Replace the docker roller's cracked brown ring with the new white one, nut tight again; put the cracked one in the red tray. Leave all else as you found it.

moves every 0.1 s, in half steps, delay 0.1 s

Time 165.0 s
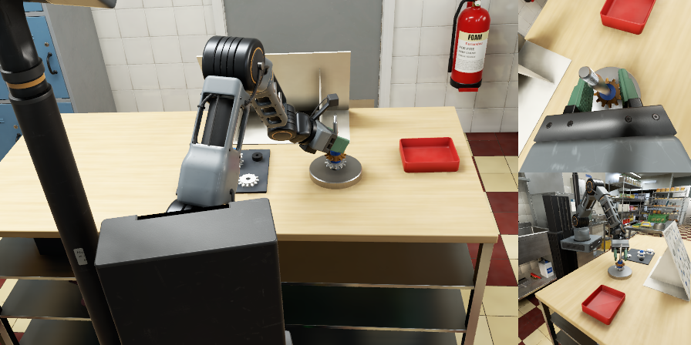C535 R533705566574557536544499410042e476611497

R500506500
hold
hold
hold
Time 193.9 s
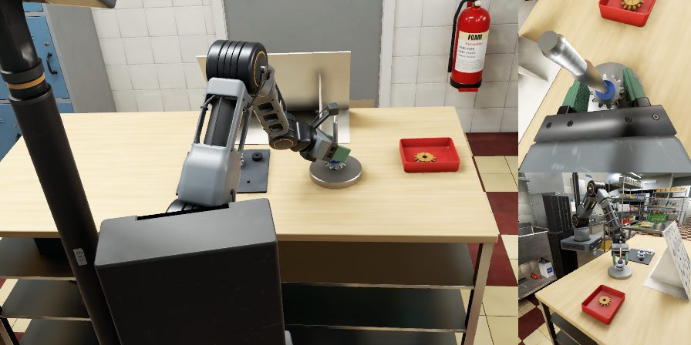C535 R533709566574557536544500410055e477614499

R500504500500500500515
R500504500500500500509
hold
hold
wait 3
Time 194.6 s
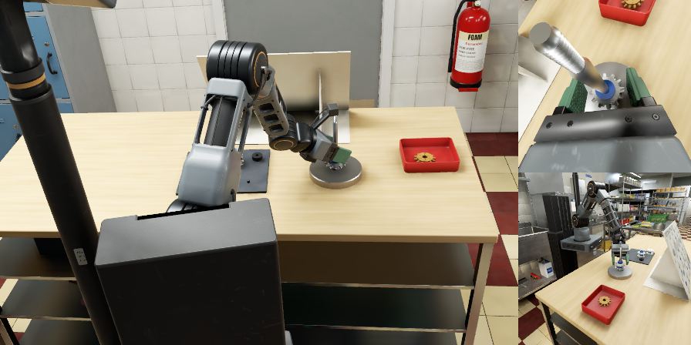C535 R533710566574557536544500410064e477614499

hold
R500472500500500500504
R500442500
R500410500
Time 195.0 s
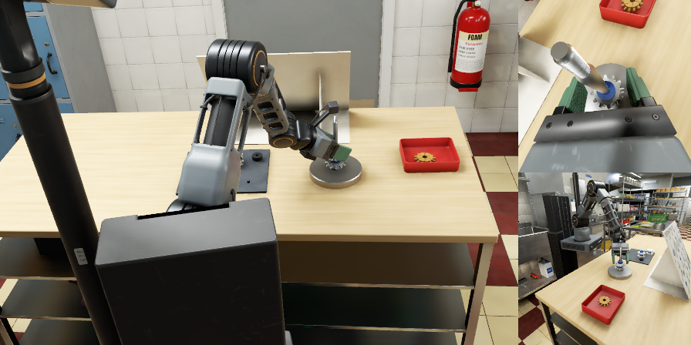C535 R533704566574557536544500410064e476611496

R499396498
R499390498
R496398500
R481426506500498500500
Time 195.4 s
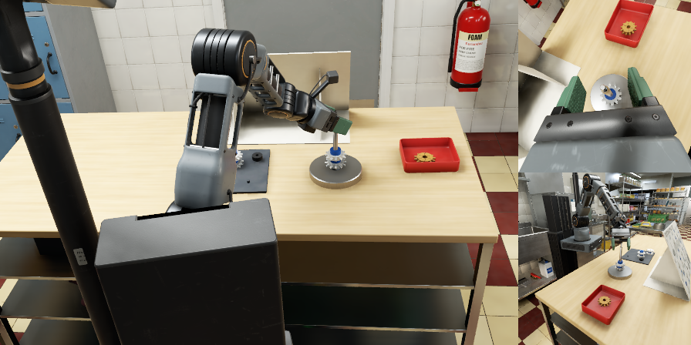C535 R532683566574557536544500410068e471601485

R459460511500496500500
R431498517500494500500
R409526522500490500500
R398540525500488500500
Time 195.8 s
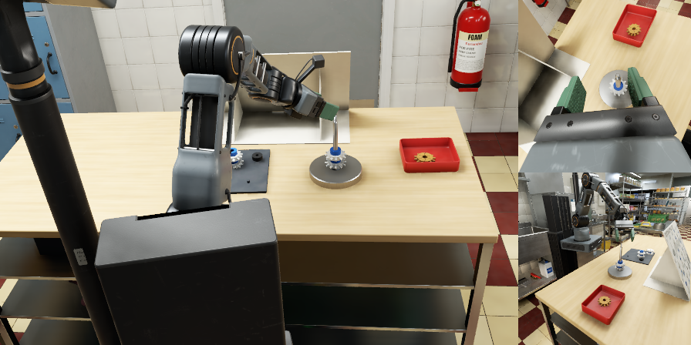C535 R519680570572557540548500412068e466600484

R396542526500488500500
R395542524500488500500
R394540527500488500500
R394540527500488500500
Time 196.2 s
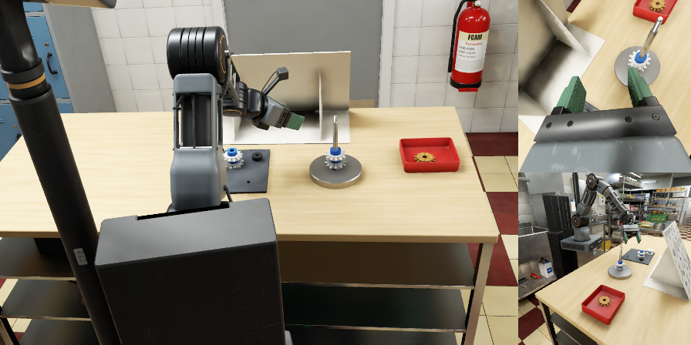C535 R497688575568557546556500417068e459602489

R394540527500488500500
R395542524500488500500
R397540524499488503500
R406538524499490503500
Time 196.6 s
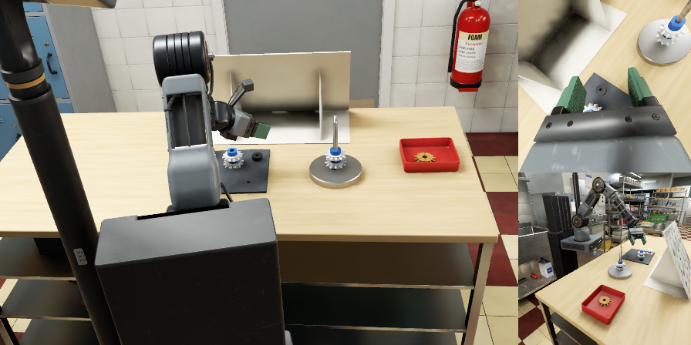C535 R475697580564557551562500422068e450607495

R422534521500492500500
R451532513500494500500
R478530505
R496522500
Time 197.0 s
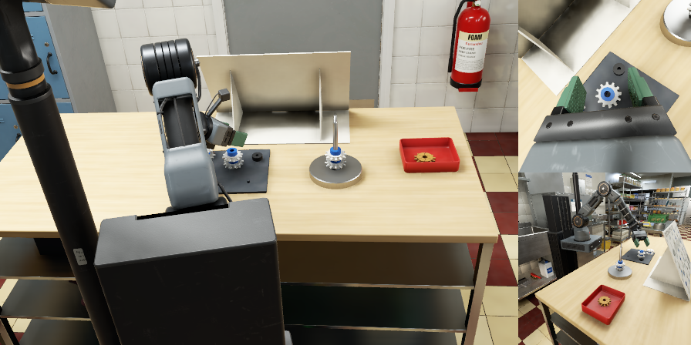C535 R464704583562557553565500424068e445612500

R500514500
R500506500
hold
hold
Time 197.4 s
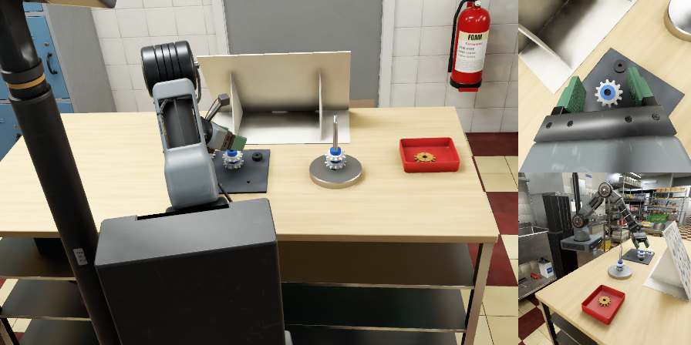C535 R464706583562558553566500424068e444613501

R500500500
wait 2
R500528500
R500554500
R500566500
R500558500
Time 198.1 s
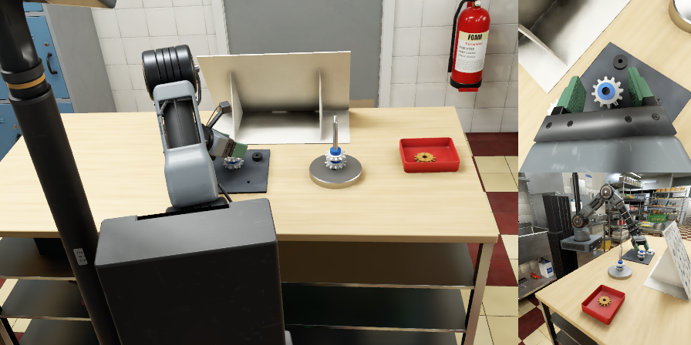C535 R464714583562558553565500424068e443618505

R500540500
R500522500
R500508500
R499506498
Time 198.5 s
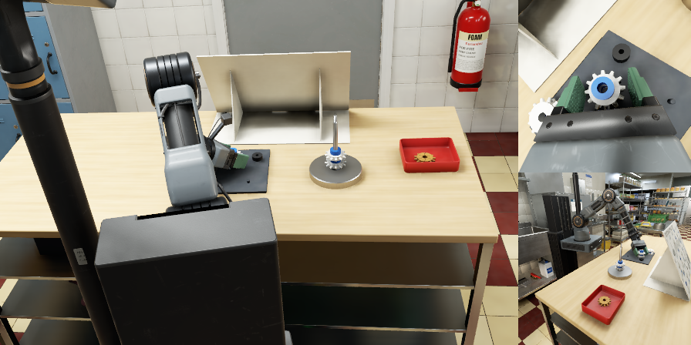C535 R464720583562557553565500424068e443622508

hold
hold
hold
R501500502500500500478
hold
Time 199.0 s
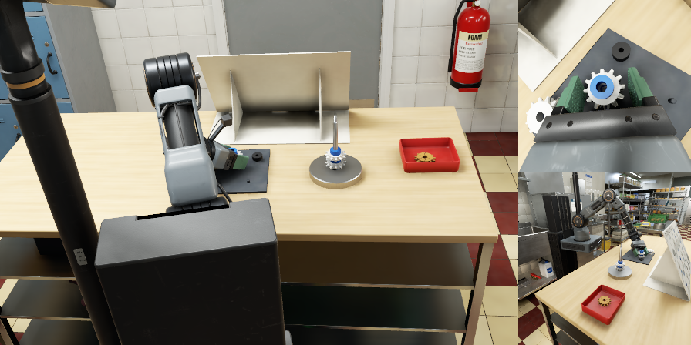C535 R464721583562558553565500424068e443622508

hold
hold
hold
hold
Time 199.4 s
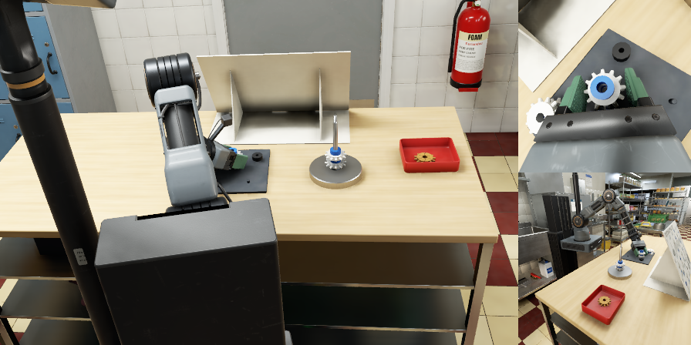C535 R464721583562558553565500424056e443622508

hold
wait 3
R501484497
R501466497
R504446498
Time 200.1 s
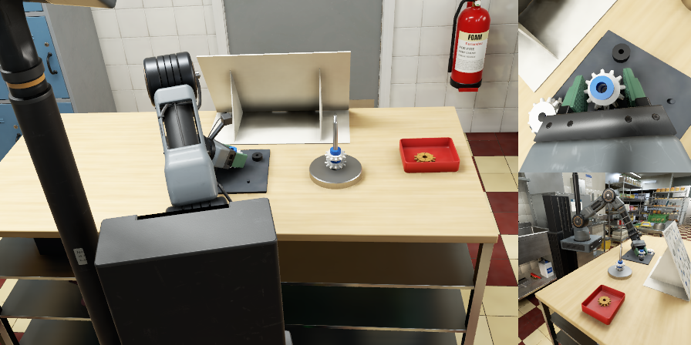C535 R464718583562558554566500424055e443620506

R508434499
R520432496500502500500
R535436491500504500500
R548444490500506500500
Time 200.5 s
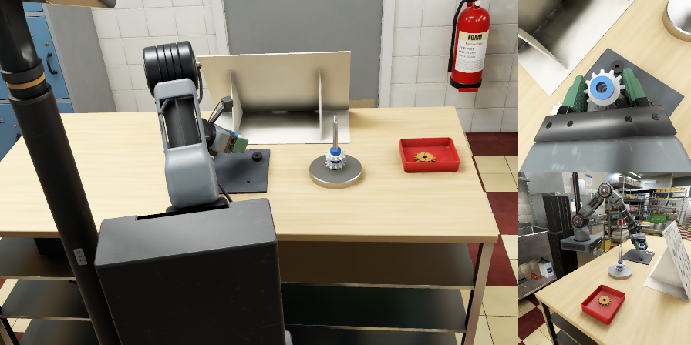C535 R468704582562558553565500424055e446611500

R555450487500506500500
R557452486500506500500
R557452486499506498500
R557452486499508498500
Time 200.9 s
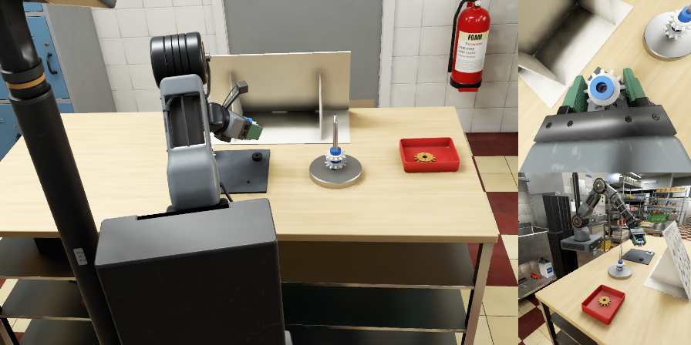C535 R479694579564558550562500421055e452605493

R557452486500508500500
R557452486500506500500
R557452486502506499500
R557454486502506499500
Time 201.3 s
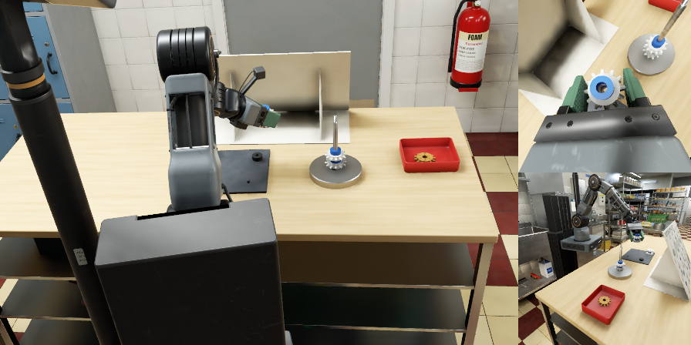C535 R491684576567557547558500418055e457601487

R560454487500508500500
R562458486500508500500
R563464485500508500500
R567472484499508498500
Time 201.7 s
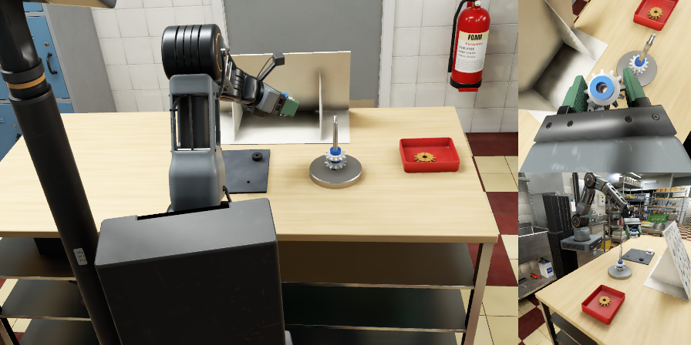C535 R504675573569558544553500415055e461598482

R572478484499508498500
R572486484500508500500
R572492484500508500500
R571496482500508500500
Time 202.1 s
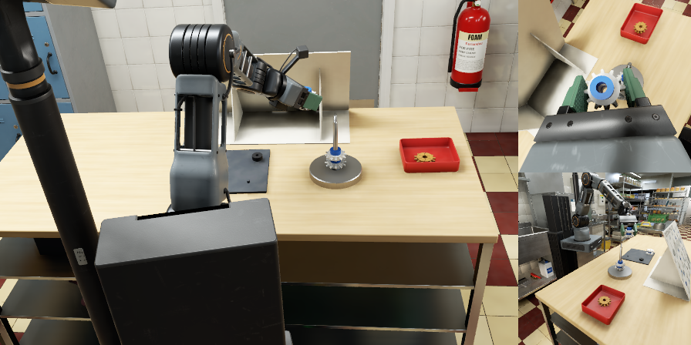C535 R519672570572557540549500413055e465597480

R569500483500508500500
R559500485500506500500
R545502489500504500500
R525506493
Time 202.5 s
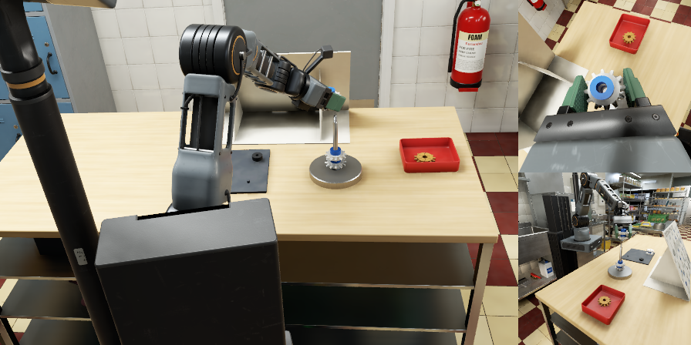C535 R531672567573558537545500411055e469598480

R512512497500502500500
R504512500
R502508499
R500504500
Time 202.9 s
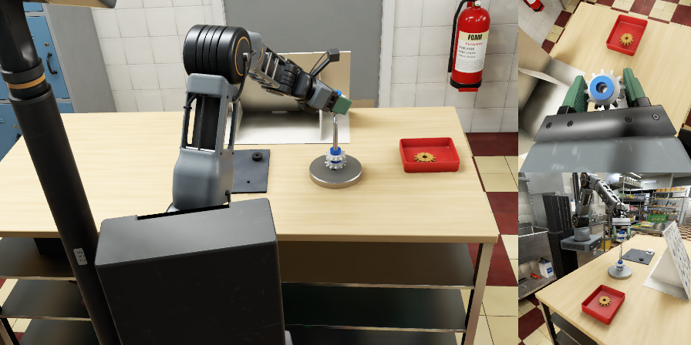C535 R533674567573558536544500410055e470599482

hold
R498502501
hold
hold
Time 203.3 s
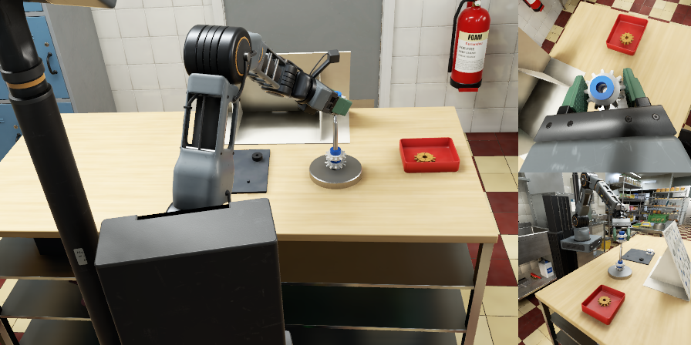C535 R533675567573558536544500410055e470599482

hold
R500514500
R497528499
R497538499
R498536501
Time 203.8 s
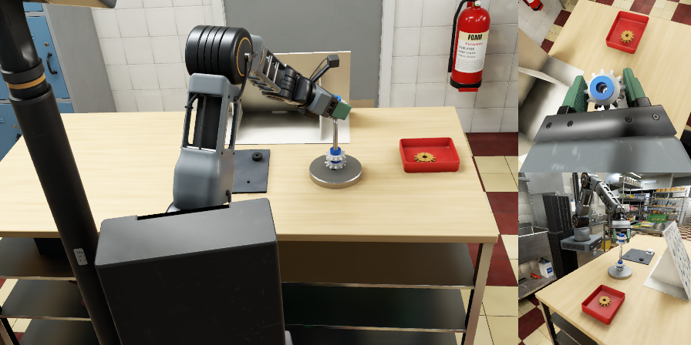C535 R533680566573558536544500410055e471601484

R500536500
R500536500
R500534500
R500534500
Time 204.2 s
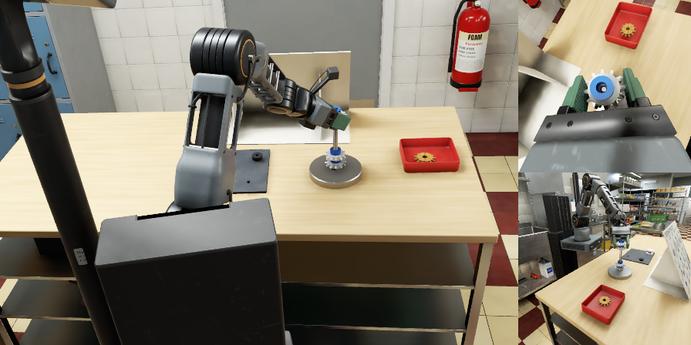C535 R533687566573558536544500410055e472603488

R500544500
R500554500
R500556500
R498552501
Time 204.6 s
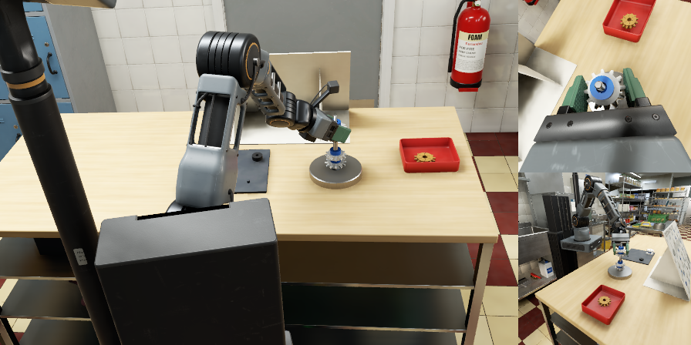C535 R533697566574558536544500410055e474607493

R498538501
R500522500
R500508500
R500504500
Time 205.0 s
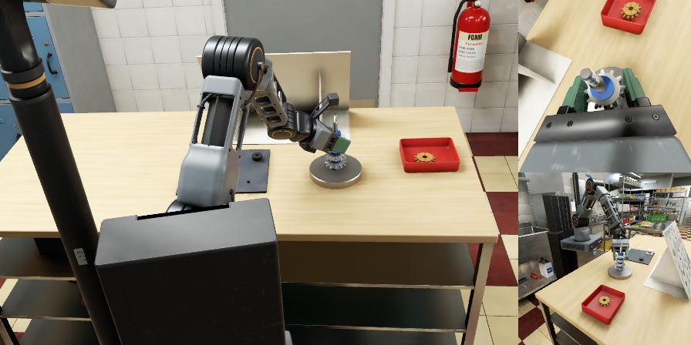C535 R533703566573558536544500410055e475610496

hold
hold
R500502500
R500504500
hold
hold
R500504500500500500514
R500504500500500500509
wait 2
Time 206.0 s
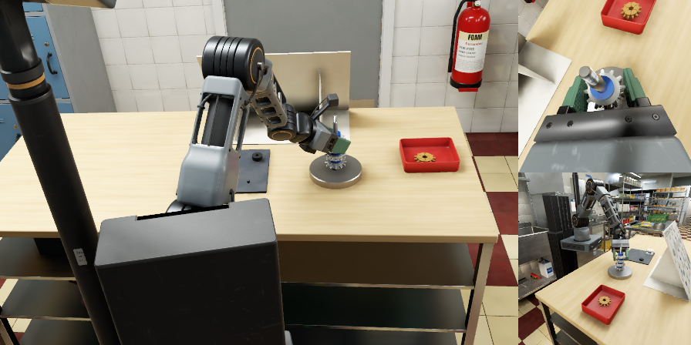C535 R533704566574557536544500410061e476610496

hold
hold
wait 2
R500474500500500500504
R500444500
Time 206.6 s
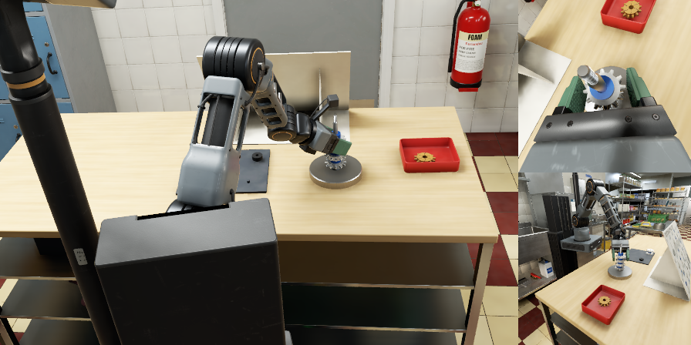C535 R533704566574558536544500410064e475610495

R499414498
R499402498
R494400501
R485412505
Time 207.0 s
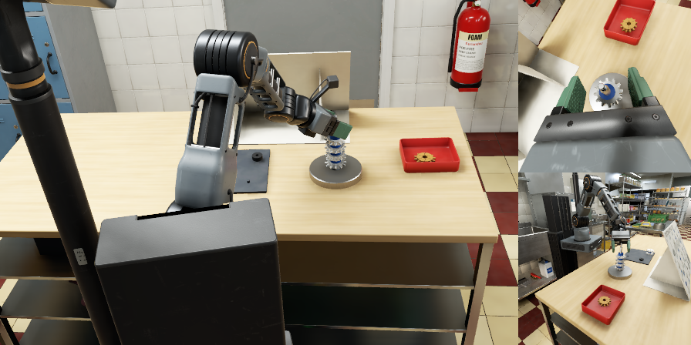C535 R533686566573557536544500410068e471602486

R458442514
R430470524
R406490530
R399498534
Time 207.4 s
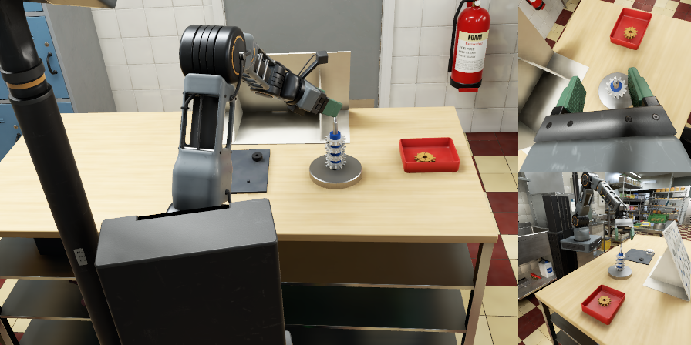C535 R522675570573558536544500410068e465599483

R397508534
R397514534
R398522532
R401528533
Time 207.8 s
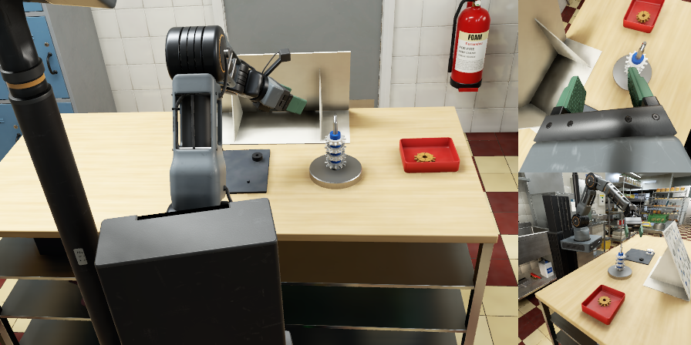C535 R503676576574558536544500410068e460601487

R401538533
R403544532
R406548530
R409550531
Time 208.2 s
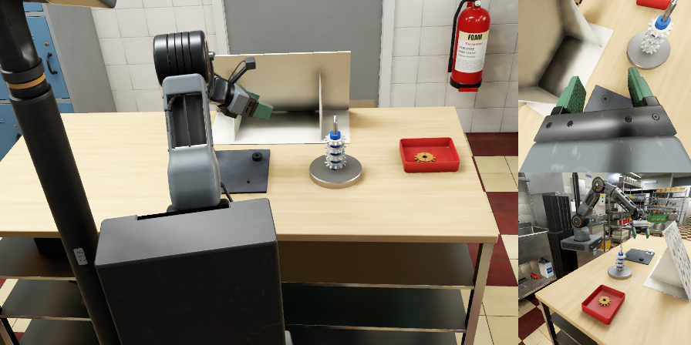C535 R480685583574557536544500410068e449608497

R409552531
R406552530
R406552530
R408550530
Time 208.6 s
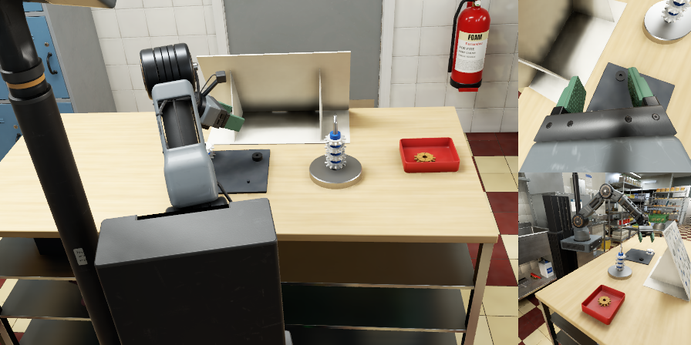C535 R460695589574557535544499410068e440619505

R420548527
R435544520
R462536512
R487528506
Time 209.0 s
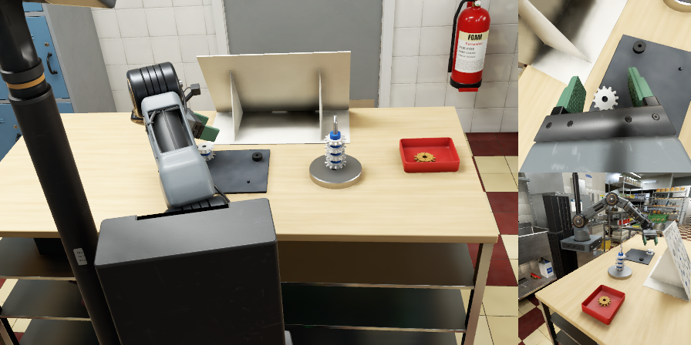C535 R446704594574557535544499410068e433628509

R498518501
R500510500
R500506500
hold
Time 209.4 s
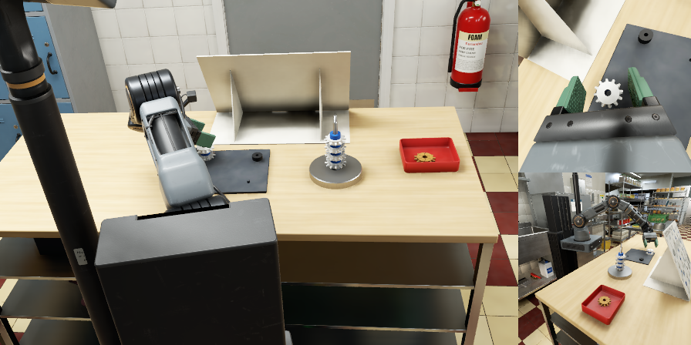C535 R444709595574557536544500410068e432632511

hold
hold
hold
R500524500
R500546500
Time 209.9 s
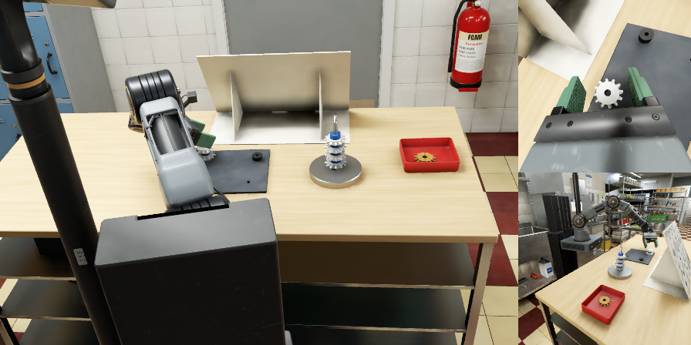C535 R444709595574558536544500410068e431632511

R500556500
R501544502
R500530500
R500518500
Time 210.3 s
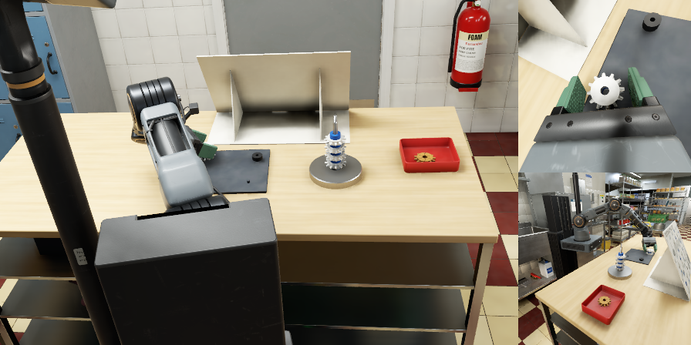C535 R444719595574557536544499410068e431638514

R500508500
R500504500
R500502500
hold
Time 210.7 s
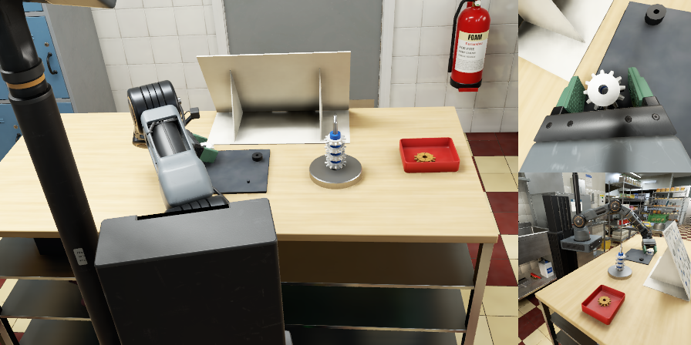C535 R444721595574557536544499410068e430639514

hold
R500500500500500500478
hold
hold
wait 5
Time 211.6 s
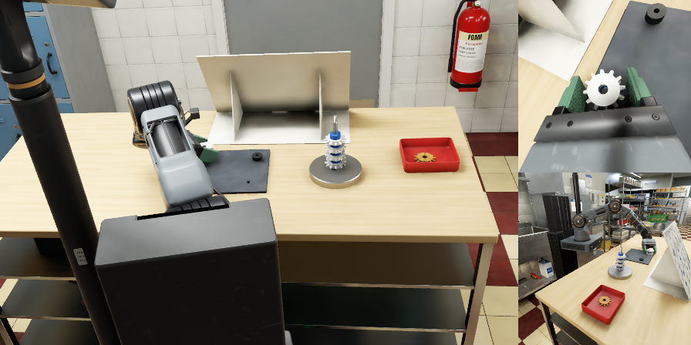C535 R444721595574557536544500410056e430639514

hold
hold
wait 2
R500472500
R504442498
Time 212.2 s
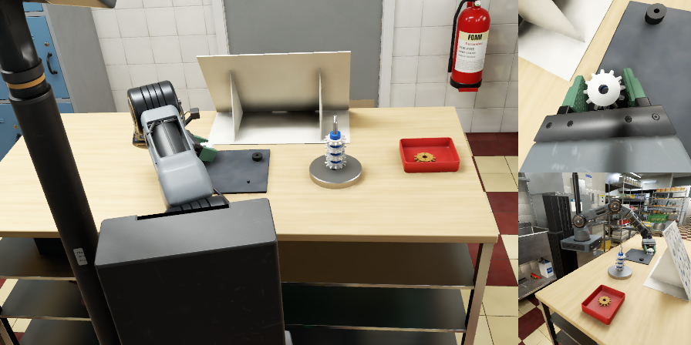C535 R444720595574557536544499410055e431638514

R521416493
R544412485
R567418479
R584430472
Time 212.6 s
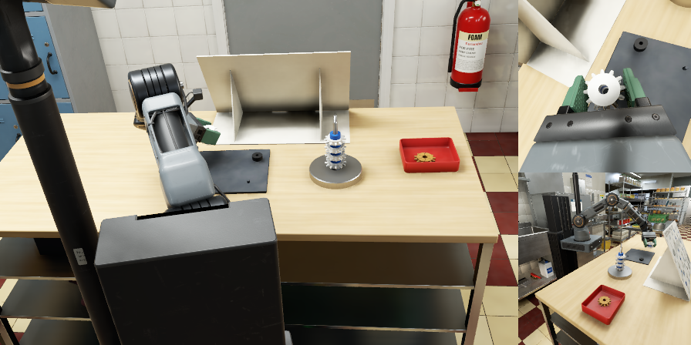C535 R452702592573558536544500410055e436624508

R592438471
R594438470
R594438470
R592438470
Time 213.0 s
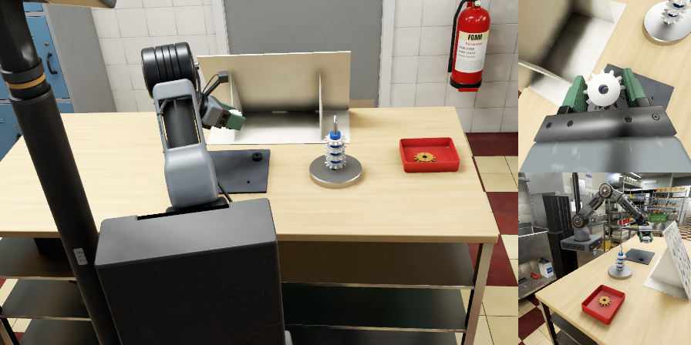C535 R471689586573558536544500410055e447611499

R594440470
R596442469
R597448468
R599456467
